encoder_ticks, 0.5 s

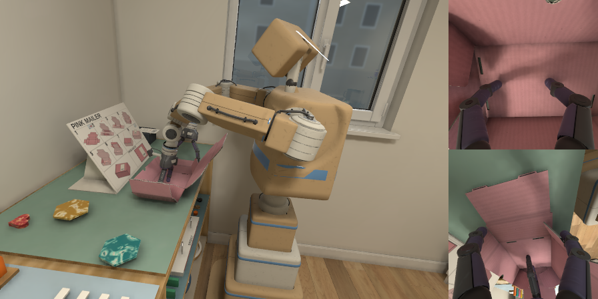R joints 95 36 -99 99 -64 5 -8, 429 -177 60, 10 31 -95, -95 31 0, 126, tips 0 -72 146, 0 74 145. L joints 103 -13 -122 65 -61 16 -100, 457 34 30, 14 0 -99, -3 -100 -1, 75, tips 0 46 146, 0 -46 146. Torso joints 480. Base. Camera 181 823 530, 5 -93 -37, -99 -9 8
3128,2459,922,3175,1319,2102,1954,126,0,-72,146,0,74,145,3215,1905,654,2790,1359,2229,905,75,0,46,146,0,-46,146,480,0,0,2048

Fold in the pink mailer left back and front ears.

3152,2281,918,3024,1239,2104,2087,126,0,-72,146,0,71,148,3200,1905,648,2785,1370,2220,904,73,0,47,146,0,-42,148,479,0,0,2048
